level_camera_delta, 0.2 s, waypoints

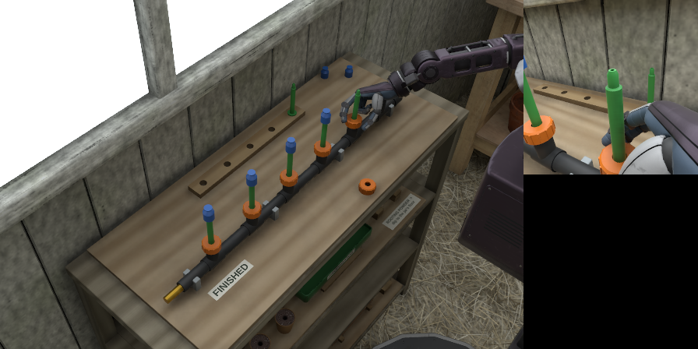R 230 983 1060, -37 71 -60, -86 0 52, 39, tips 15 19 104, 21 68 105, 6 73 106, -8 34 54, -18 33 49. Base. Camera 1960, 0 74 67, 100 -1 0

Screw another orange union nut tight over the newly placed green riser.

R515502519500501500499t498494500i499497500m498490498r500500500l500500500
